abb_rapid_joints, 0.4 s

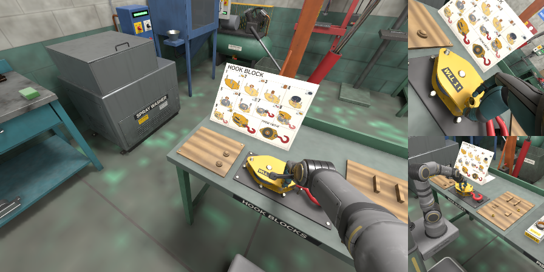R joints 25 -9 44 129 1 22 11, 425 138 72, -1 1 -100, 99 17 -1, 16, tips 13 19 105, 13 59 106, 6 37 62. Torso joints 483. Base. Camera 9 203 589, 61 38 -69, 53 -85 0
MoveAbsJ [24.8,-8.9,44.0,128.6,0.7,21.9,10.7], vmax, fine, tool0;
g_MoveTo 16.0;
Set_thumb [13.2,19.5,104.5];
Set_index [13.2,59.4,105.7];
Set_middle [5.5,36.8,62.1];
Set_torso [483.2];
Set_base [0.0,0.0,0.0];

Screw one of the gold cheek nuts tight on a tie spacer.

MoveAbsJ [9.1,-0.3,17.5,122.3,42.8,37.1,-72.7], vmax, fine, tool0;
g_MoveTo 16.2;
Set_thumb [13.2,19.6,104.5];
Set_index [13.3,60.0,105.7];
Set_middle [5.5,36.8,62.2];
Set_base [0.1,-0.1,0.0];
